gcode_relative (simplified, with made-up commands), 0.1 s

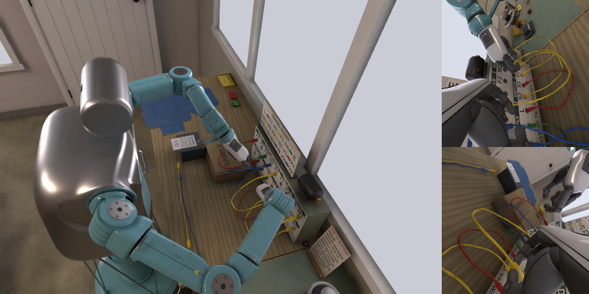R 565 -166 911, 32 1 -95, -4 100 0, 2, tips 17 34 106, 18 57 107, 7 45 63. L 520 11 966, 30 24 -92, -52 85 5, 13, tips 18 -28 106, 18 -67 107, 6 -44 74. Base. Camera 209 -635 1800, 23 65 -73, 95 -30 3

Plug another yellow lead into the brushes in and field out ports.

T1 G91 G1 X11.6 Y7.0 Z-2.4 A0.0 B0.0 C0.0 S0.0
T1 M100 (thumb) 0.0 1.0 -1.0
T1 M100 (index) 0.0 -1.1 -0.1
T2 G91 G1 X-10.0 Y6.2 Z1.9 A-0.4 B-0.4 C3.0 S13.0
